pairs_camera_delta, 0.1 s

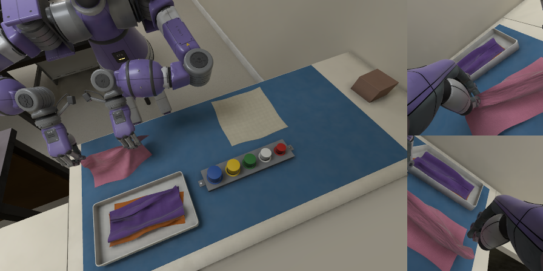R -433 75 673, 10 56 82, 31 77 -56, 0, tips 14 53 119, 22 51 124, 4 59 123, -12 54 122. L -262 23 692, 10 55 83, -31 -77 56, 0, tips 16 -50 120, 20 -64 125, 4 -60 124, -12 -61 122. Base. Camera 674, -9 -53 -84

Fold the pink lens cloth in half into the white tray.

R: position x=+9 y=-5 z=-21 rotation rx=-0.5 ry=-0.2 rz=-0.4 thumb thumb_x=+4 thumb_y=+10 thumb_z=-5 index index_x=-2 index_y=-10 index_z=-4 middle middle_x=+0 middle_y=-2 middle_z=-1 ring ring_x=+0 ring_y=-1 ring_z=+0 | L: position x=+8 y=-7 z=-21 rotation rx=-0.4 ry=+0.0 rz=-0.4 thumb thumb_x=+1 thumb_y=-12 thumb_z=-6 index index_x=+0 index_y=+12 index_z=-4 middle middle_x=+0 middle_y=+2 middle_z=-1 ring ring_x=+0 ring_y=+0 ring_z=+0
